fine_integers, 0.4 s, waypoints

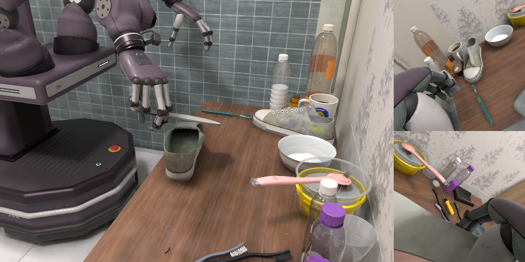R 590 -370 209, -2 -16 -99, 85 -52 7, 33, tips 15 13 139, 24 62 141, 6 61 140, -9 32 69, -22 32 62. L 499 168 245, 1 -10 -100, -100 -4 -1, 114, tips 15 24 137, 21 -109 141, 4 -109 140, -13 -110 136, -28 -111 118. Camera 879 -965 521, -26 85 -46, 96 29 0
58984,-36988,20865,26265,14681,-1461,3312,1494,1309,13942,2405,6189,14073,643,6053,13998,-914,3190,6913,-2236,3188,6198,49884,16841,24475,22199,-21316,1134,11420,1505,2440,13740,2103,-10925,14062,402,-10934,14050,-1254,-11001,13594,-2806,-11109,11814

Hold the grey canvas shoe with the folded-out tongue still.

62500,-36147,20687,21382,20732,-1695,3161,1554,1444,13937,2345,6033,14051,641,6058,13995,-915,3186,6921,-2234,3188,6206,54081,2670,17588,21759,-17587,5324,11420,1504,2440,13741,2105,-10924,14062,402,-10933,14050,-1255,-11000,13594,-2807,-11109,11814
